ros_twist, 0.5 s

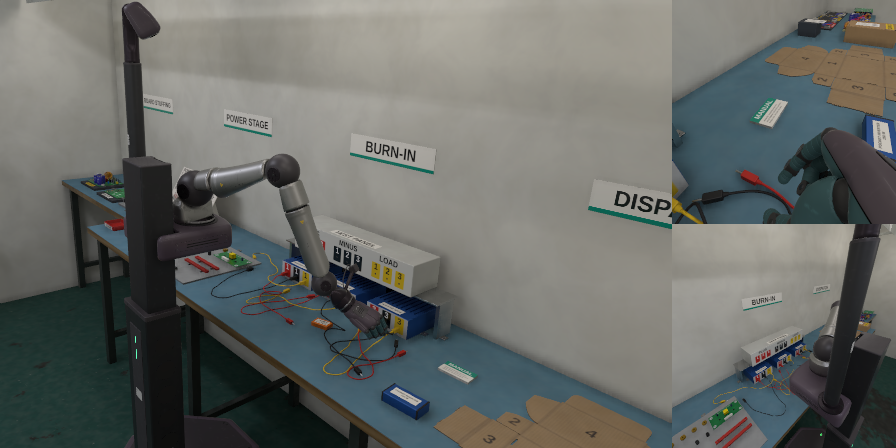R 384 -537 97, 57 8 -82, 15 -99 0, 15, tips 15 26 124, 15 69 125, 6 43 74, -10 40 66, -21 40 59. Base. Camera -727 -1516 887, 65 70 -29, 74 -67 5

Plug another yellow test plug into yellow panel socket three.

twist: {linear: {x: 0.072, y: 0.193, z: -0.030}, angular: {x: 0.01, y: 0.00, z: 0.36}}
gripper: {position: 0.015}
thumb: {thumb_x: 0.000, thumb_y: 0.000, thumb_z: 0.000}
index: {index_x: 0.000, index_y: 0.000, index_z: 0.000}
middle: {middle_x: 0.000, middle_y: 0.000, middle_z: 0.000}
ring: {ring_x: 0.000, ring_y: 0.000, ring_z: 0.000}
little: {little_x: 0.000, little_y: 0.000, little_z: 0.000}
cmd_vel: {linear: {x: 0.000, y: 0.000}, angular: {z: 0.000}}
